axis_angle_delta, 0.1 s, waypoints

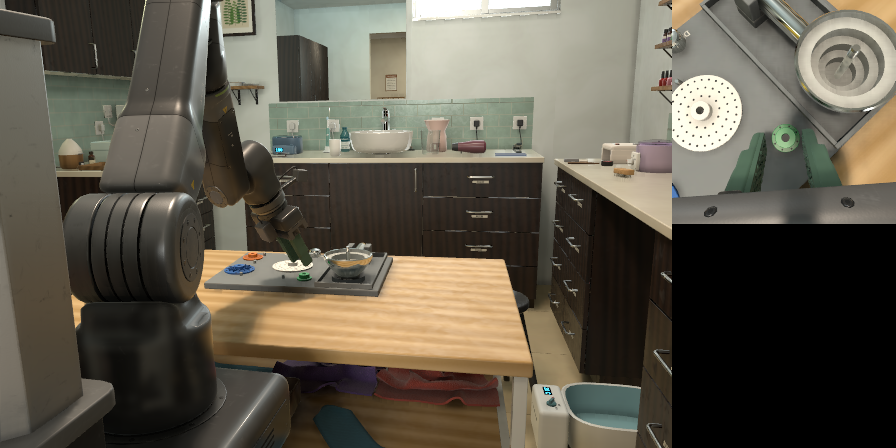R 604 -2 63, 39 -29 -87, -59 -81 1, 32. Base. Camera -459 -353 360, 95 24 -20, 24 -97 -2

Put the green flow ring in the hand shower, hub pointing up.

position: 0.3 -0.4 -1.4; rotation: 0.27 0.19 -0.94 0.1
base: 0.0 0.0 0.0
